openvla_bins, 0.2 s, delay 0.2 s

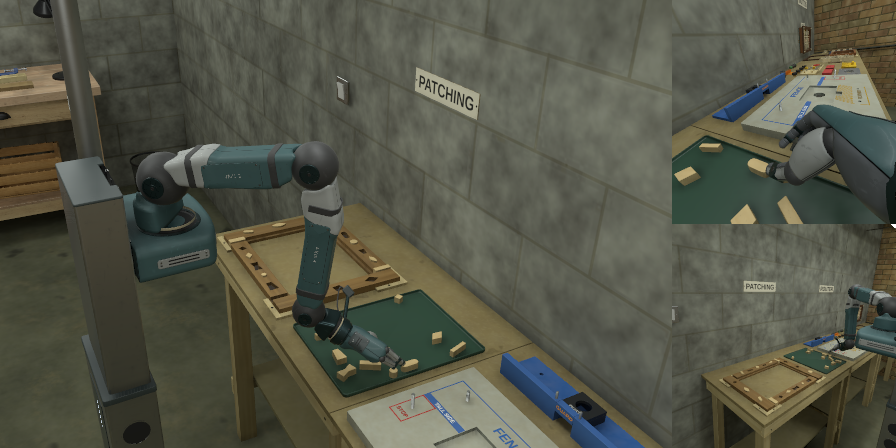R 138 311 1610, 63 40 67, 54 38 -75, 17, tips 15 25 125, 15 69 126, 6 43 74. Base. Camera 1073, 0 -89 -46

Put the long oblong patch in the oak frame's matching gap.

131 127 130 128 128 128 43 128 128 128 128 128 128 128 128 128 128 128 128
